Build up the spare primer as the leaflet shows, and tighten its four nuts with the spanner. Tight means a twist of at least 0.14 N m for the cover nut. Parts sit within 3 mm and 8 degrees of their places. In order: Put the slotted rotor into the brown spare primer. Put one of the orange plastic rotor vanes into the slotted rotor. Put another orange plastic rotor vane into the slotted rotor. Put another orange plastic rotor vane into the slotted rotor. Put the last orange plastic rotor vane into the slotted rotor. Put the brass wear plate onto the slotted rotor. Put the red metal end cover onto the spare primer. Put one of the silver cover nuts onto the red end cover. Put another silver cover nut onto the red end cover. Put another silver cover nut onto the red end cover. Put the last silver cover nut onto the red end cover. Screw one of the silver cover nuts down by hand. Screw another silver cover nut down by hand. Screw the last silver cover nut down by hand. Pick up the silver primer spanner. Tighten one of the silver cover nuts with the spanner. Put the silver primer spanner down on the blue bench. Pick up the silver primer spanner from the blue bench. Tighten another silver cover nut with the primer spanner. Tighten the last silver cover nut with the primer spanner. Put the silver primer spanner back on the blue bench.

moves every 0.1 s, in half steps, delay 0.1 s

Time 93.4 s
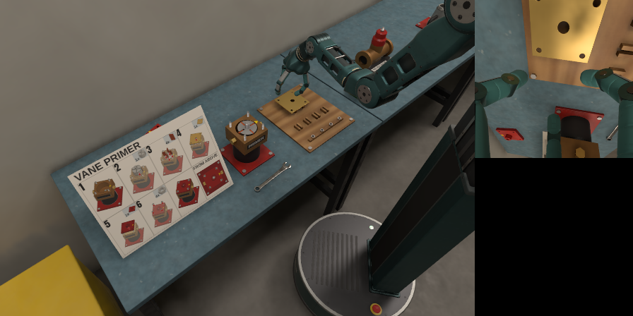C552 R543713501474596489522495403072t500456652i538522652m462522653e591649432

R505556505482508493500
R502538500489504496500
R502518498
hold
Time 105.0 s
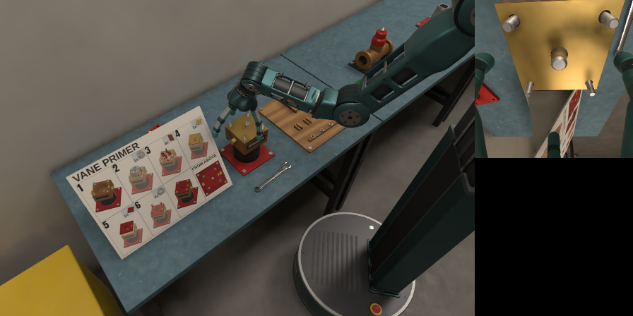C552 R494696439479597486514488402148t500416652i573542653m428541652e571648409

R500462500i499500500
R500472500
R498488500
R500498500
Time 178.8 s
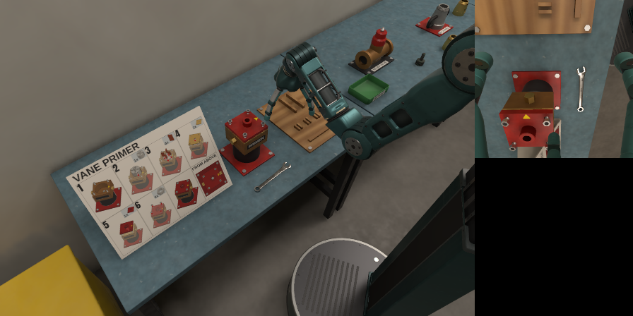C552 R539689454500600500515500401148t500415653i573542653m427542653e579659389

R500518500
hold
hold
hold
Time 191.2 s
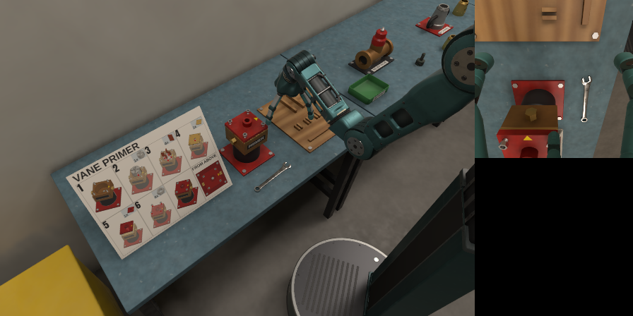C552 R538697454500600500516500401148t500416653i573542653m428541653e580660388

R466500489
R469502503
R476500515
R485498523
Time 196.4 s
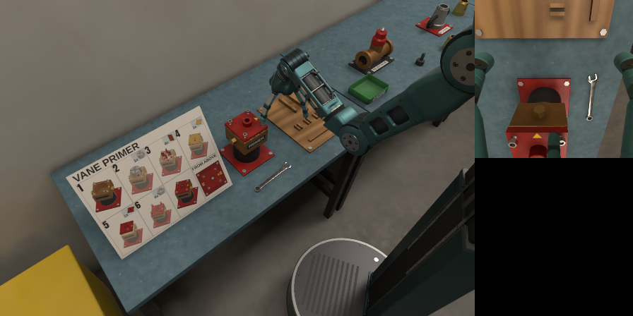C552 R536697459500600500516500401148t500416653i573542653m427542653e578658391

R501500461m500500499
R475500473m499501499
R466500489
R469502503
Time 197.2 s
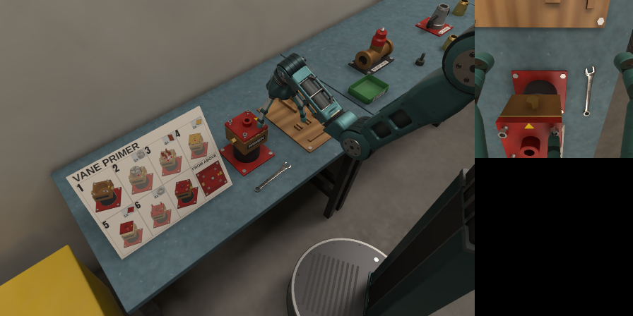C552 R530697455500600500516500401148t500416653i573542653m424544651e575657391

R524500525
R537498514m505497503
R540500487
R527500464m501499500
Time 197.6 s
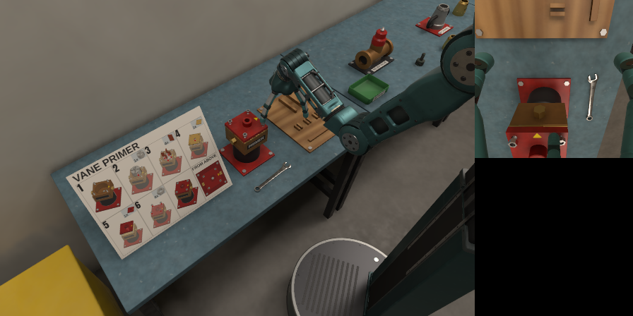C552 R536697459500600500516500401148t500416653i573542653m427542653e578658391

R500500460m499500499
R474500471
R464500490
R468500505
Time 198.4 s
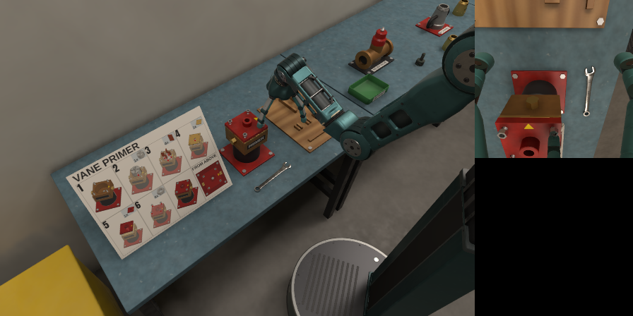C552 R530697456500600500516500401148t500416653i573542653m424544651e575657391

R524500525m504498502
R537500514m505497503
R539500486m504497502
R527498462m501499501
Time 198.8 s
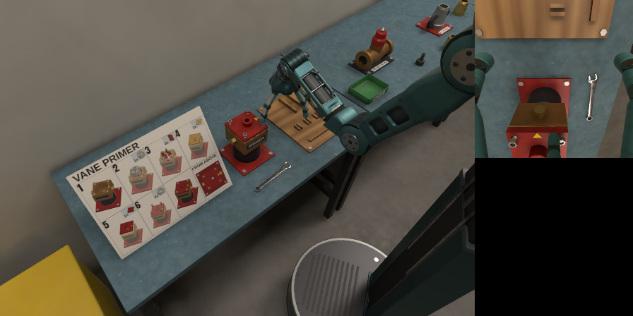C552 R536697459500600500516500401148t500416653i573542653m427542653e578658391

R501500461m499500500
R475500473m499501499
R464500490
R467502504
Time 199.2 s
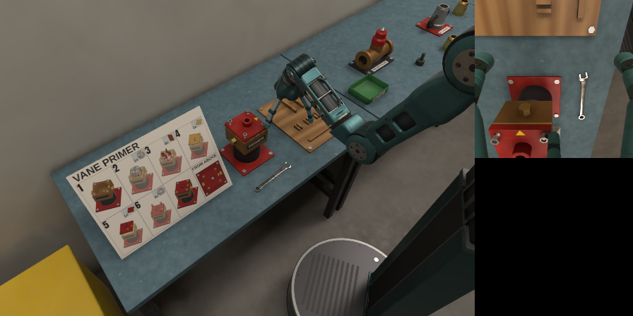C552 R535697452500600500516500401148t500416653i573542653m428542653e578659387

R476500515
R486498524
R497500527
R510502526
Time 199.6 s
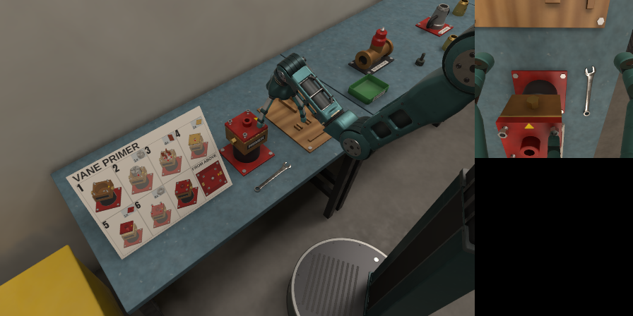C552 R530697455500600500516500401148t500416653i573542653m424544651e575657391

R523500523m503498502
R538500516m505497503
R540500487m505497502
R529498464m502499501
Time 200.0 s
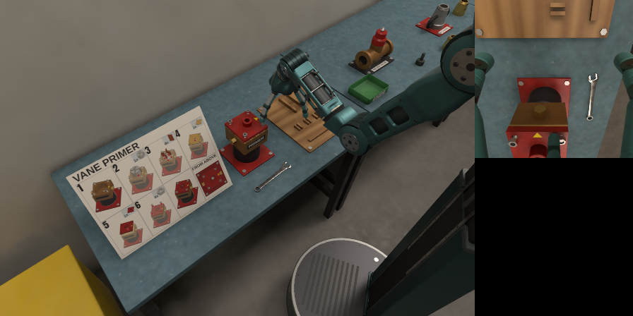C552 R536697459500600500516500401148t500416653i573542653m427542653e578658391

R500500460m500500499
R475500473m498501499
R464500490
R467502504
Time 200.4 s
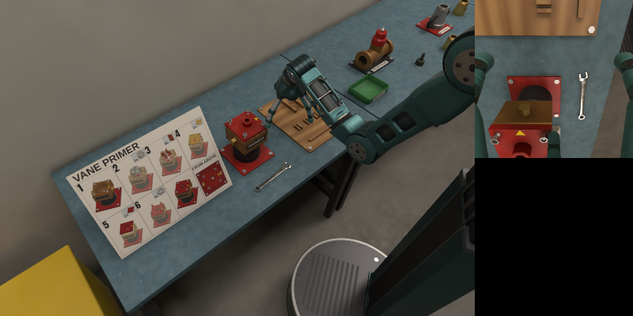C552 R535697452500600500516500401148t500416653i573542653m428542653e578659388

R476500515
R485498523
R497498527
R510502528m503498502
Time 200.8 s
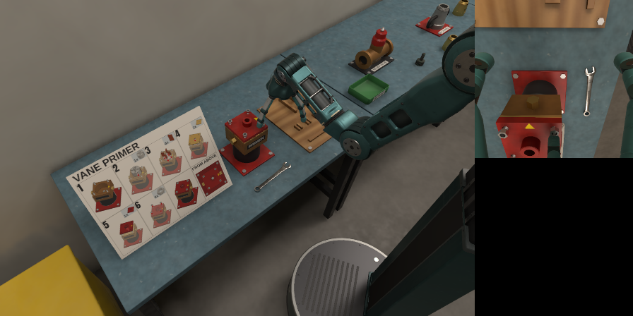C552 R530697455500600500516500401148t500416653i573542653m425544651e575657391

R524500525
R537500514m505497503
R538500486m504498502
R529500464m501499500
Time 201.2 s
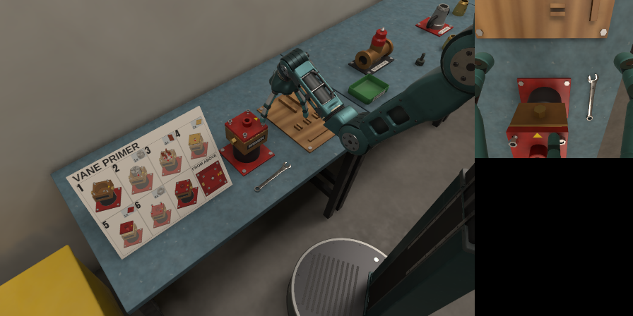C552 R536697459500600500516500401148t500416653i573542653m427542653e578658391

R516500468m499500499
hold
hold
hold
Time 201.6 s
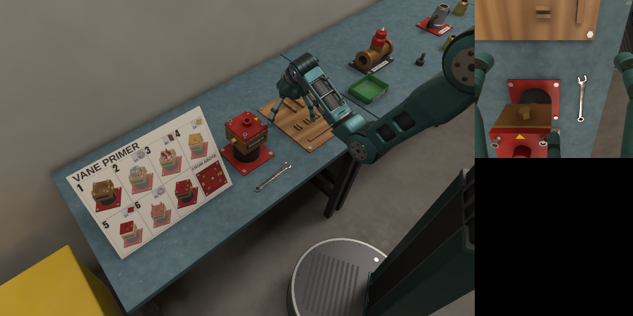C552 R539697454500600500516500401148t500416653i573542653m427542653e580660387

hold
hold
R486500490
R470500483
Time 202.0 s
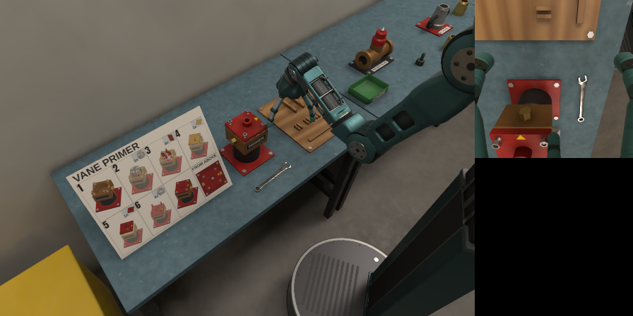C552 R539697454500600500516500401148t500416653i573542653m427542652e580660387

R464500490
R468500501
R475498513
R484500525
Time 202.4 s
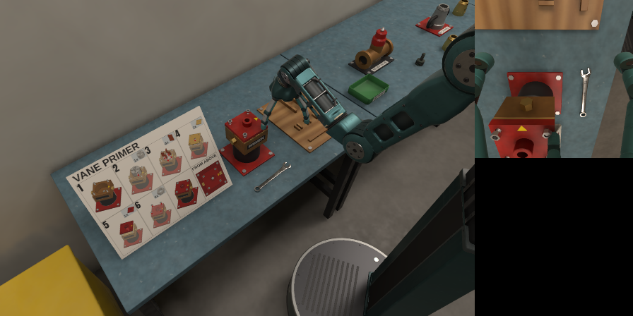C552 R532697452500600500516500401148t500416653i573542653m426542652e576658389

R496500529
R510500526
R525500523m503498502
R537500514m504498502
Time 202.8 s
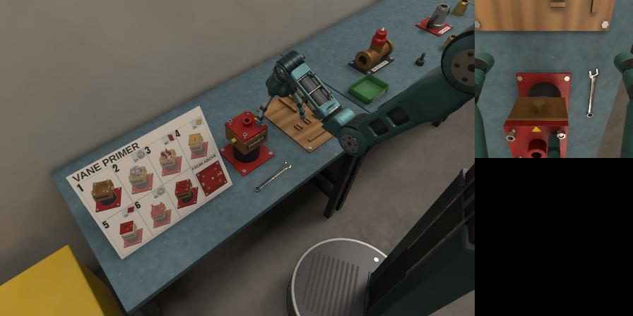C552 R531697458500600500516500401148t500416653i573542653m425543651e576657392

R538500488m504498502
R527500462m501499501
R500500460m500500499
R475500473m499501499
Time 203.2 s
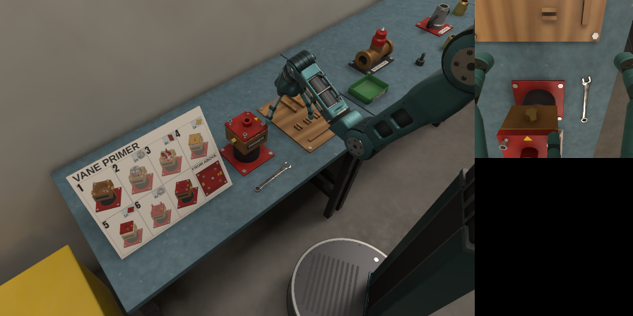C552 R538697455500600500516500401148t500416653i573542653m428542653e580660387

R466500489
R469500503
R476500515
R483500523
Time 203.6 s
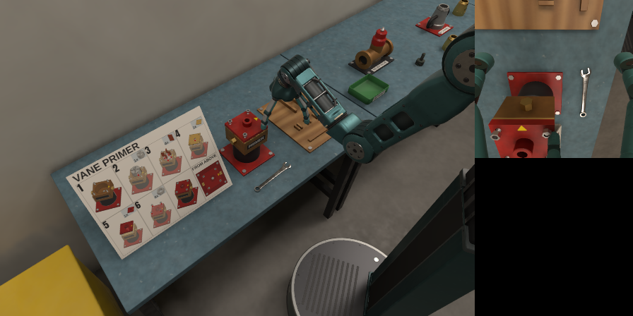C552 R532697452500600500516500401148t500416653i573542653m426543652e576658389

R495500527
R508500529
R526500525m503498502
R537500514
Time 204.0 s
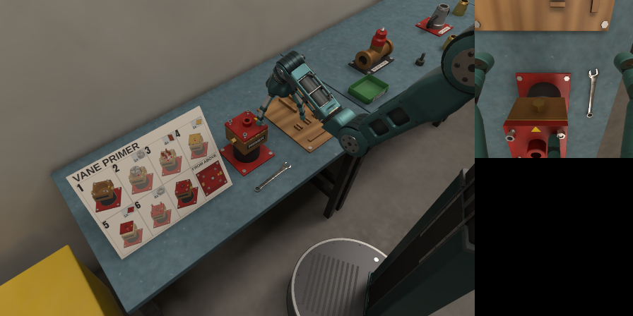C552 R531697458500600500516500401148t500416653i573542653m424544651e576657392

R538500486m504498502
R527498462m502499501
R501500461m500500499
R475500473
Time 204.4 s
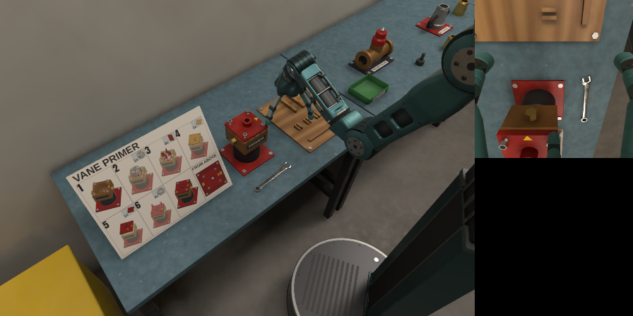C552 R538697454500600500516500401148t500416653i573542653m428542653e580660387

R466500489
R469500503m499501500
R476500515
R485498523
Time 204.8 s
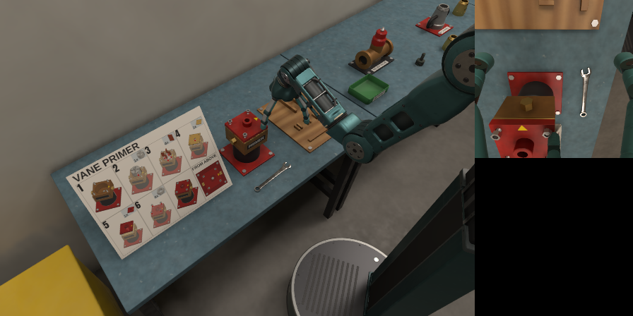C552 R532697453500600500516500401148t500416653i573542653m426543652e576658389

R497500527
R508502527m503498502
R524500525
R537500514m505497503
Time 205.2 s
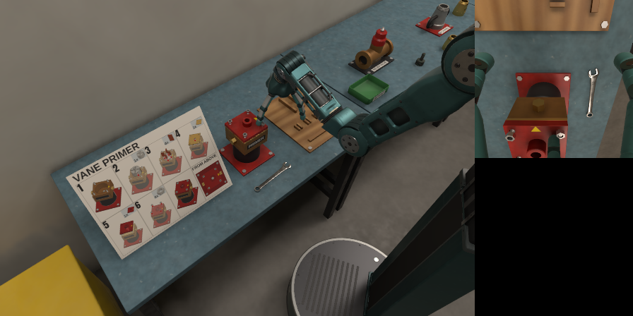C552 R531697458500600500516500401148t500416653i573542653m424544652e576657392

R540500487m505497502
R529500462m502499500
R501500461m499500499
R475500473
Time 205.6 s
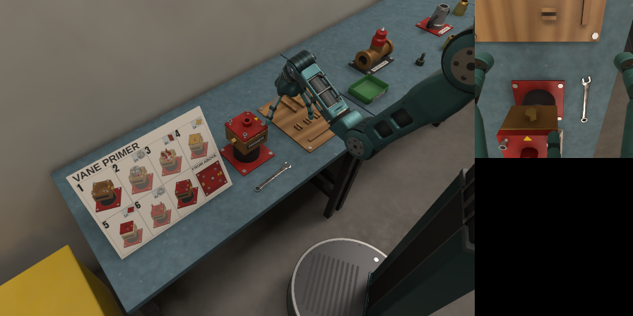C552 R538697455500600500516500401148t500416653i573542653m429541654e580660387

R464500490
R467500504
R476500515
R486500524
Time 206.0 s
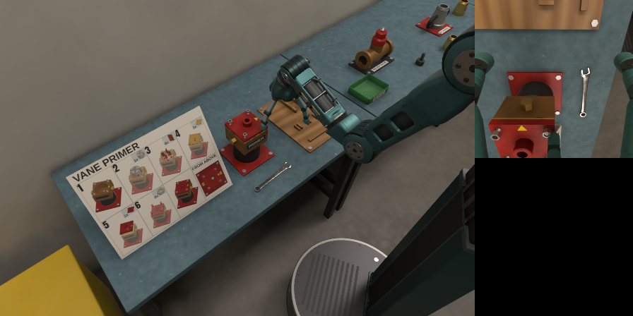C552 R532697453500600500517500401148t500416653i573542653m426543652e576658389

R497500527
R508500527m503498501
R524500525m504498502
R537500514m505497502
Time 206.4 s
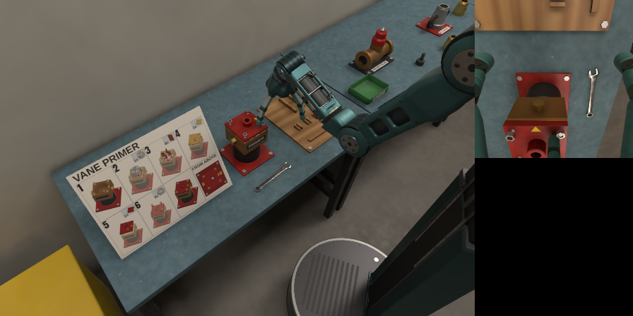C552 R531697458500600500516500401148t500416653i573542653m425543651e576657392

R538500486
R529498464m503498501
R503500461m499500500
R477500472
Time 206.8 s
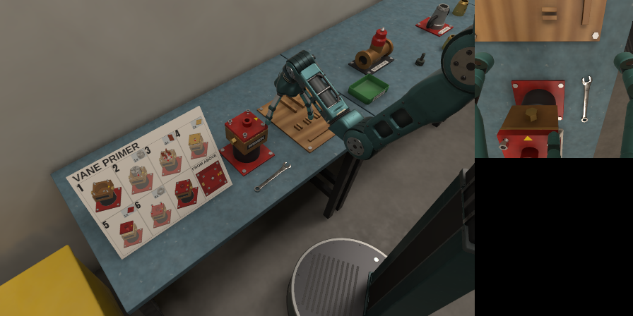C552 R538697455500600500516500401148t500416653i573542653m428541653e580660388

R466500489
R467500504
R475500513
R485500523
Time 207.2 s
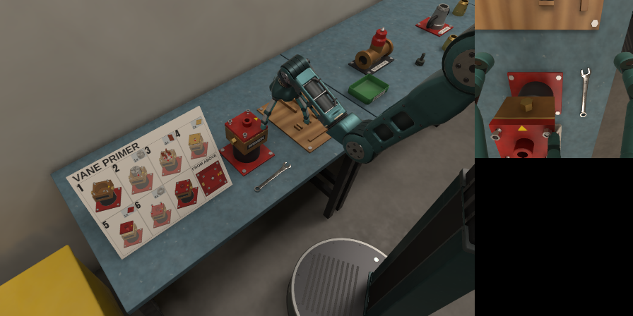C552 R532697453500600500516500401148t500416653i573542653m426543652e576658389

R497500527
R508500529m503498501
R524500525
R537500514m505497502
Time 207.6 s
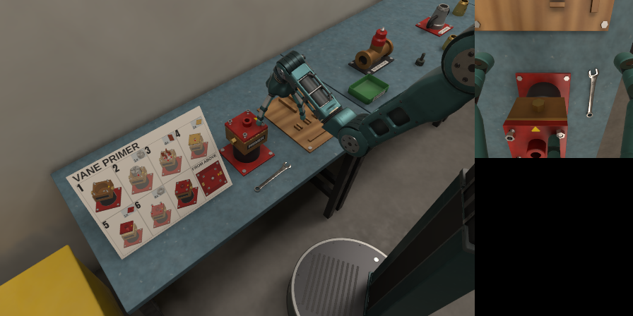C552 R532697459500600500516500401148t500416653i573542653m425543652e576657392

R538500486m504498502
R529500462m502499501
R501500461m499500500
R475500473
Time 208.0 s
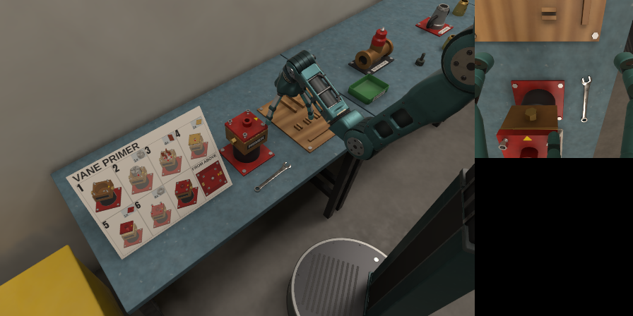C552 R538697455500600500516500401148t500416653i573542653m428541653e580660387

R464500490
R467500504
R476500515
R486500524
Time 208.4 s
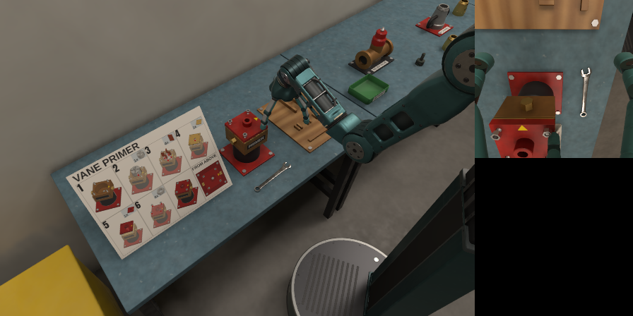C552 R532697453500600500516500401148t500416653i573542653m426543652e576658389

R499500526
R510500526m503498501
R525500523
R535500515m505497502
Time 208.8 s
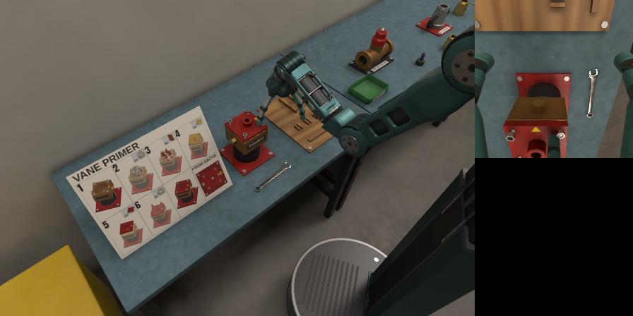C552 R531697458500600500516500401148t500416653i573542653m424544651e576657392

R538500488
R530498466m501499501
R516500468m499501500
hold
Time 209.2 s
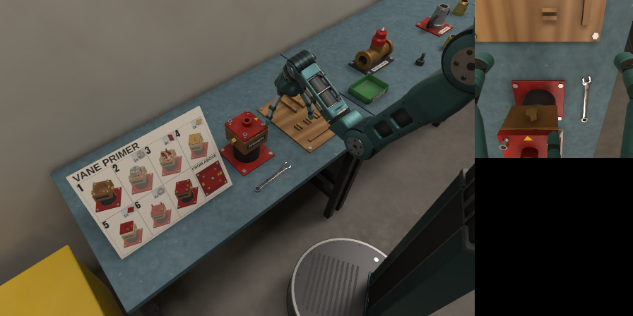C552 R539697455500600500516500401148t500416653i573542653m428541653e580660388

R499500498
hold
R498500501
R486500490
